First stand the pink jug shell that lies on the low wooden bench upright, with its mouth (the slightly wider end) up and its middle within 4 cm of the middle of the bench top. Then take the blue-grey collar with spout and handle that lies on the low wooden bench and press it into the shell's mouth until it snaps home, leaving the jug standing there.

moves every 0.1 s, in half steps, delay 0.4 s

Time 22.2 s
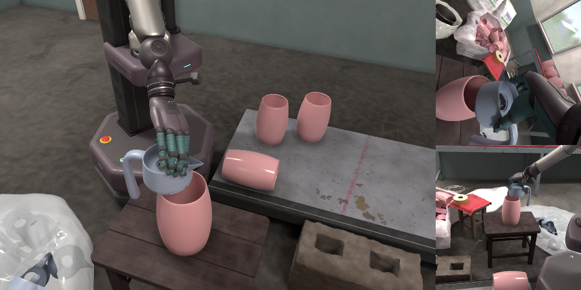C541 R476633385476590464561486422096t515485622i521603625m503598626r488595621l472596606e441532484

hold
hold
R503500500504498493500t500544505m503483499
R506502500506498484500
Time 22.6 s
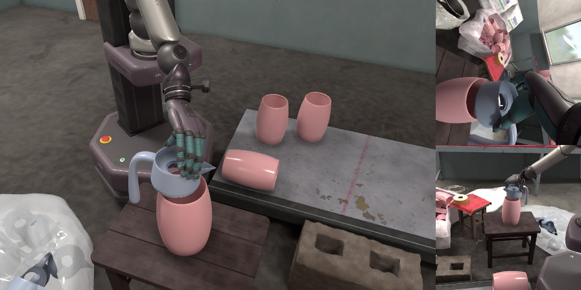C541 R481635385468585458567489427096t516485622i520602625m503598626r488595621l472596606e442533481

R507504498510500480500
R506508500509500481500
R503514500506500487500
R501518501
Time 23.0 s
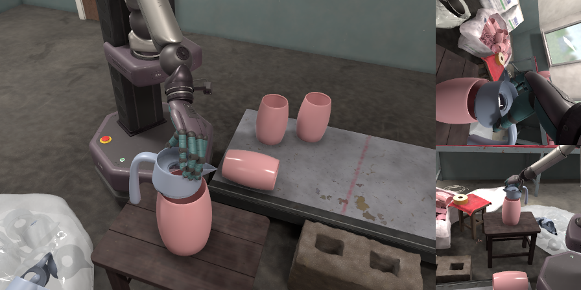C541 R481635385469585458567488427096t516485622i520602625m503598626r488595621l472596606e441534481

R501518501
R500516503
R497518503
R497522503497500497500
